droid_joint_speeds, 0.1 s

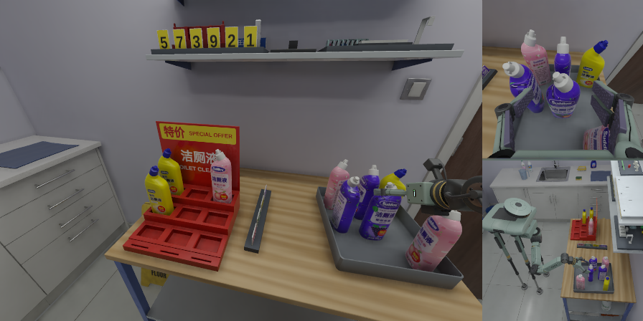R joints 74 76 -53 99 -102 74 1, 827 -238 217, 78 20 -59, 25 -97 0, 98. Torso joints 618. Base. Camera 241 34 557, 83 33 -46, 37 -93 0

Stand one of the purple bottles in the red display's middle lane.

[-0.08, -0.19, -0.21, -0.07, -0.22, -0.22, -0.06, 0.18, 0.000, 0.000, 0.000, 0.00]
